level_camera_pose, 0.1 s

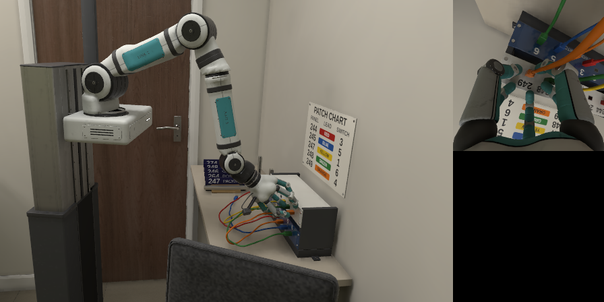R 228 492 1096, 77 62 12, 17 -39 91, 47, tips 0 -31 147, 30 -10 147, 20 25 147, -15 26 145, -33 -10 147. Base. Camera 651, 1 27 96, 100 -5 0
R557623524577562512517461591047t500500500i500500500m500500500r500500500l500500500 B500500500

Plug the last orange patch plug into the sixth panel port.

R553619524577563512517462591060t500500499i499500500m499500500r485514505l499500500
